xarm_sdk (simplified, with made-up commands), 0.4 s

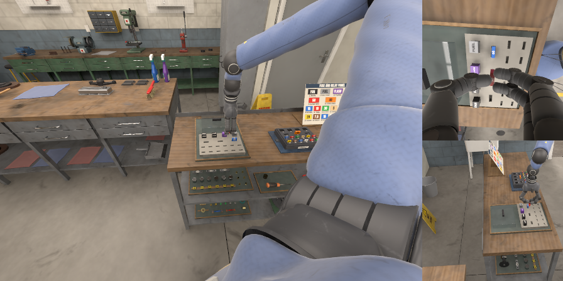R 608 -545 106, 1 0 -100, -84 54 -1, 2, tips 0 -13 158, 15 11 160, -15 11 160. Base. Head -37 40. Camera 122 -58 611, 61 -46 -65, -61 -80 0
arm.set_servo_cartesian([608.0, -545.4, 106.2, -179.6, 0.2, -122.8])
arm.set_gripper_position(10)
arm.move_thumb(0.0, -13.3, 158.3)
arm.move_index(15.2, 11.0, 159.7)
arm.move_middle(-15.2, 11.0, 159.5)
base.move(0.0, 0.0, 0.0)
head.move(-37.3, 40.1)

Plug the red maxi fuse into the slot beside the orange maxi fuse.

arm.set_servo_cartesian([556.7, -628.1, 106.9, -180.2, -0.2, -122.8])
arm.set_gripper_position(0)
arm.move_thumb(0.0, 3.1, 145.5)
arm.move_index(15.2, -3.7, 151.0)
arm.move_middle(-15.2, -3.2, 151.5)
head.move(-37.1, 40.1)
